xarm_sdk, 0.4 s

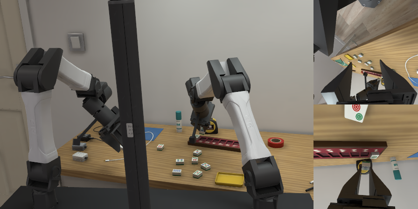R 618 -121 61, 73 -10 -67, 26 95 14, 21. L 329 142 113, 5 -66 -75, 68 57 -46, 75. Camera -769 -184 634, 94 16 -31, 15 -99 -6
right.set_servo_cartesian([617.6, -120.9, 61.3, 168.2, 46.7, 155.9])
right.set_gripper_position(236)
left.set_servo_cartesian([329.0, 142.3, 113.5, -148.6, 28.5, 146.0])
left.set_gripper_position(850)

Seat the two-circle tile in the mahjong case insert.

right.set_servo_cartesian([625.8, -120.9, 50.9, 166.6, 47.1, 153.1])
right.set_gripper_position(122)
